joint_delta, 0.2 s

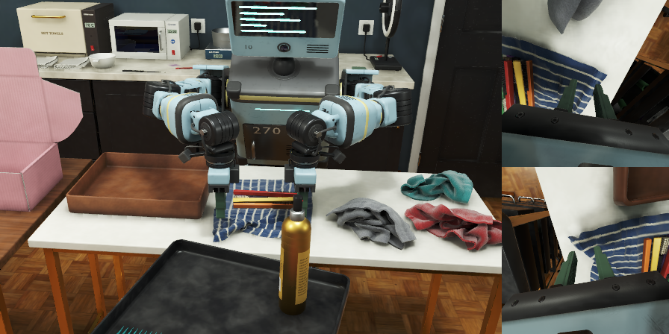R joints 139 17 -98 63 102 -91 -50, 649 -127 874, 1 1 -100, -100 -9 -1, 31. L joints 139 12 -98 66 104 -91 -33, 620 67 872, 0 0 -100, 100 7 0, 30. Torso joints 261. Base. Camera 1674 38 1477, -90 -8 -43, -9 100 1

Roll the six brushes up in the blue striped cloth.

R497500500501498502500500 L497497499496498502499500 B500500500
